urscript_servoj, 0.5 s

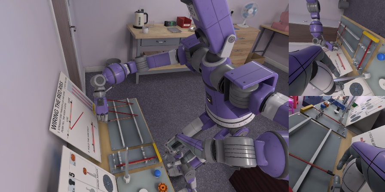R joints 95 29 -69 59 103 -71 -65, 587 -111 24, -7 1 -100, 8 100 0, 6, tips 17 32 106, 18 63 108, 7 43 74, -10 40 66. L joints 98 108 -74 131 127 -33 -103, 416 309 212, 72 1 -69, -1 100 0, 5, tips 15 -33 124, 15 -61 126, 6 -44 74, -10 -40 66. Torso joints 384. Base. Camera 611 585 710, -26 -76 -60, -96 28 7
servoj([1.6586, 0.5095, -1.2066, 1.0223, 1.7946, -1.2402, -1.1386]) # right
rq_move(239) # right
set_thumb([0.017, 0.032, 0.106]) # right
set_index([0.018, 0.063, 0.108]) # right
set_middle([0.007, 0.043, 0.074]) # right
set_ring([-0.010, 0.040, 0.066]) # right
servoj([1.7172, 1.8893, -1.2870, 2.2809, 2.2240, -0.5829, -1.8042]) # left
rq_move(242) # left
set_thumb([0.015, -0.033, 0.124]) # left
set_index([0.015, -0.061, 0.126]) # left
set_middle([0.006, -0.044, 0.074]) # left
set_ring([-0.010, -0.040, 0.066]) # left
set_torso([0.384])
set_base([0.000, 0.000, 0.0000])

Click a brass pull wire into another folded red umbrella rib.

servoj([1.6399, 0.4919, -1.2047, 0.9919, 1.7882, -1.2274, -1.1628]) # right
set_index([0.018, 0.062, 0.108]) # right
set_middle([0.007, 0.043, 0.075]) # right
set_index([0.015, -0.060, 0.126]) # left
set_ring([-0.010, -0.040, 0.065]) # left
set_base([0.000, 0.000, 0.0001])
